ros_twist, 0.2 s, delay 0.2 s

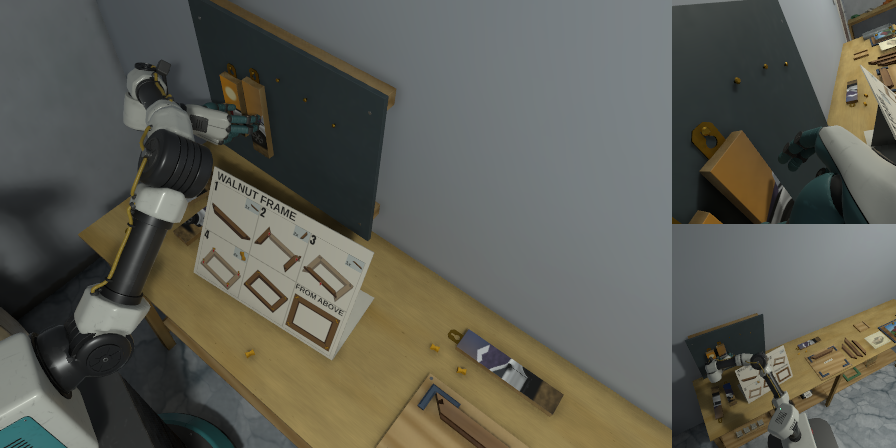R 397 -661 315, 23 -86 -46, -96 -28 4, 63, tips 15 8 124, 23 86 125, 6 85 125, -10 41 63, -21 39 59. Base. Camera -452 -307 1122, 47 -35 -81, -58 -81 2

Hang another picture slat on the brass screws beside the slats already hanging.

twist: {linear: {x: 0.062, y: 0.117, z: 0.018}, angular: {x: 0.22, y: 0.70, z: 0.82}}
gripper: {position: 0.063}
thumb: {thumb_x: 0.000, thumb_y: 0.000, thumb_z: 0.000}
index: {index_x: 0.000, index_y: 0.000, index_z: 0.000}
middle: {middle_x: 0.000, middle_y: 0.000, middle_z: 0.000}
ring: {ring_x: 0.000, ring_y: 0.000, ring_z: 0.000}
little: {little_x: 0.000, little_y: 0.000, little_z: 0.000}
cmd_vel: {linear: {x: 0.000, y: 0.000}, angular: {z: 0.00}}
